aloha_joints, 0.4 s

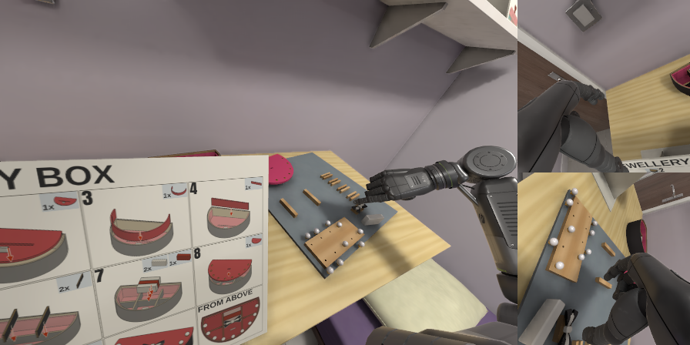R joints 132 122 -77 99 122 -98 -90, 276 -576 97, 43 -16 -89, 36 93 1, 52, tips 15 1 124, 15 92 126, 6 44 74, -10 40 66, -21 39 60. L joints 150 17 -67 69 86 -115 51, 510 84 405, 0 0 -100, -100 0 0, 96, tips 15 12 123, 23 -106 124, 6 -106 125, -10 -40 67, -21 -39 60. Torso joints 95. Base. Head -38 22. Camera 228 -60 389, 57 -57 -59, -59 -78 19
[2.625, 0.305, -1.168, 1.201, 1.495, -2.001, 0.898, 1.00, 0.015, 0.012, 0.123, 0.023, -0.106, 0.124, 0.006, -0.106, 0.125, -0.010, -0.040, 0.067, -0.021, -0.039, 0.060, 2.299, 2.137, -1.340, 1.729, 2.123, -1.718, -1.570, 0.54, 0.015, 0.001, 0.124, 0.015, 0.092, 0.126, 0.006, 0.044, 0.074, -0.010, 0.040, 0.066, -0.021, 0.039, 0.060, 0.095, 0.000, 0.000, 0.000, -0.670, 0.387]

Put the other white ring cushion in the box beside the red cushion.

[2.610, 0.311, -1.171, 1.215, 1.494, -1.995, 0.904, 1.00, 0.015, 0.012, 0.123, 0.023, -0.106, 0.124, 0.005, -0.106, 0.125, -0.010, -0.040, 0.066, -0.021, -0.039, 0.060, 2.267, 2.208, -1.325, 1.647, 2.114, -1.749, -1.711, 0.54, 0.015, 0.001, 0.124, 0.015, 0.092, 0.126, 0.006, 0.044, 0.074, -0.010, 0.040, 0.066, -0.022, 0.039, 0.060, 0.099, 0.000, 0.000, 0.000, -0.670, 0.387]
